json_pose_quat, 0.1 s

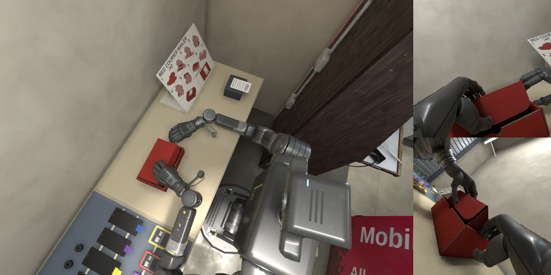R 491 -181 927, 47 60 -65, 29 59 75, 33, tips 15 23 125, 21 73 126, 4 70 125, -12 71 122, -28 73 110. L 459 -36 982, 54 -40 -74, -81 -3 -58, 50, tips 15 -13 124, 21 -77 126, 4 -78 125, -13 -79 121, -27 -81 109. Base. Camera 207 99 1873, 14 -36 -92, -91 -41 2
{"right": {"position": [0.491, -0.181, 0.927], "rotation": [0.164, 0.238, 0.877, 0.384], "gripper": 0.033, "thumb": [0.015, 0.023, 0.125], "index": [0.021, 0.073, 0.126], "middle": [0.004, 0.070, 0.125], "ring": [-0.012, 0.071, 0.122], "little": [-0.028, 0.073, 0.110]}, "left": {"position": [0.459, -0.036, 0.982], "rotation": [0.072, -0.623, 0.694, -0.354], "gripper": 0.050, "thumb": [0.015, -0.013, 0.124], "index": [0.021, -0.077, 0.126], "middle": [0.004, -0.078, 0.125], "ring": [-0.013, -0.079, 0.121], "little": [-0.027, -0.081, 0.109]}, "base": [0.000, 0.000, 0.000]}

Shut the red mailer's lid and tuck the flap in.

{"right": {"position": [0.491, -0.181, 0.922], "rotation": [0.161, 0.238, 0.880, 0.379], "gripper": 0.018, "thumb": [0.015, 0.024, 0.124], "index": [0.021, 0.061, 0.123], "little": [-0.028, 0.072, 0.110]}, "left": {"position": [0.456, -0.035, 0.971], "rotation": [0.062, -0.628, 0.695, -0.345], "gripper": 0.035, "thumb": [0.013, -0.017, 0.124], "middle": [0.004, -0.077, 0.124], "ring": [-0.013, -0.077, 0.121]}}
